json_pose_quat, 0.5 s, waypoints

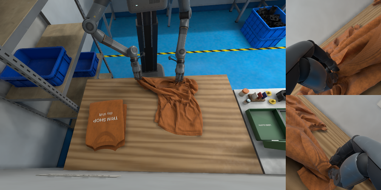R 456 -119 70, 31 3 -95, 95 8 31, 0, tips 17 45 120, 25 59 125, 6 59 125, -13 52 121. L 502 194 41, 41 -8 -91, -90 14 -41, 0, tips 17 -48 120, 25 -60 125, 6 -59 125, -13 -52 121. Base. Camera 1117 -70 957, -48 -3 -87, 8 99 -8
{"right": {"position": [0.456, -0.119, 0.070], "rotation": [0.104, 0.668, 0.727, 0.118], "gripper": 0.000, "thumb": [0.017, 0.045, 0.120], "index": [0.025, 0.059, 0.125], "middle": [0.006, 0.059, 0.125], "ring": [-0.013, 0.052, 0.121]}, "left": {"position": [0.502, 0.194, 0.041], "rotation": [0.132, -0.634, 0.744, -0.165], "gripper": 0.000, "thumb": [0.017, -0.048, 0.120], "index": [0.025, -0.060, 0.125], "middle": [0.006, -0.059, 0.125], "ring": [-0.013, -0.052, 0.121]}, "base": [0.000, 0.000, 0.000]}

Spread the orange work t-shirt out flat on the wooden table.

{"right": {"position": [0.426, -0.122, 0.076], "rotation": [0.104, 0.668, 0.727, 0.119], "thumb": [0.022, 0.074, 0.104], "index": [0.023, 0.035, 0.114], "middle": [0.006, 0.046, 0.118]}, "left": {"position": [0.461, 0.195, 0.045], "rotation": [0.133, -0.634, 0.743, -0.165], "thumb": [0.022, -0.075, 0.103], "index": [0.023, -0.035, 0.113], "middle": [0.006, -0.045, 0.119]}}
